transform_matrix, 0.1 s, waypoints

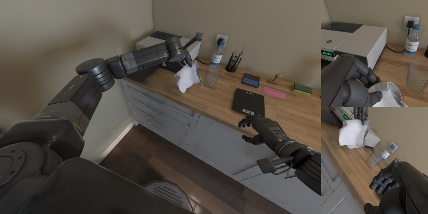R 392 -185 1062, 38 17 -91, 82 38 42, 28, tips 15 25 124, 21 68 125, 4 68 125, -13 69 122, -28 71 109. L 689 103 1121, 34 -47 -81, -88 -45 -11, 0, tips 14 -36 124, 23 -51 125, 4 -51 126, -12 -47 121, -28 -49 109. Base. Head 22 50. Camera 64 27 1477, 59 24 -77, 38 -93 0
right matrix: -0.417 0.825 0.383 0.392 0.909 0.380 0.170 -0.185 -0.005 0.419 -0.908 1.062; gripper: 0.028; thumb: 0.015 0.025 0.124; index: 0.021 0.068 0.125; middle: 0.004 0.068 0.125; ring: -0.013 0.069 0.122; little: -0.028 0.071 0.109
left matrix: 0.318 -0.884 0.343 0.689 -0.758 -0.455 -0.469 0.103 0.570 -0.111 -0.814 1.121; gripper: 0.000; thumb: 0.014 -0.036 0.124; index: 0.023 -0.051 0.125; middle: 0.004 -0.051 0.126; ring: -0.012 -0.047 0.121; little: -0.028 -0.049 0.109
base: 0.000 0.000 0.000
head: 0.385 0.874

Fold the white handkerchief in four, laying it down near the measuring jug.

right matrix: -0.417 0.824 0.383 0.392 0.909 0.381 0.169 -0.184 -0.007 0.419 -0.908 1.062; thumb: 0.015 0.024 0.124; middle: 0.004 0.068 0.126
left matrix: 0.187 -0.962 0.197 0.667 -0.803 -0.266 -0.534 0.109 0.566 -0.058 -0.822 1.132; thumb: 0.017 -0.056 0.117; index: 0.020 -0.040 0.120; middle: 0.004 -0.044 0.122; ring: -0.012 -0.045 0.120; little: -0.027 -0.050 0.109
head: 0.392 0.871
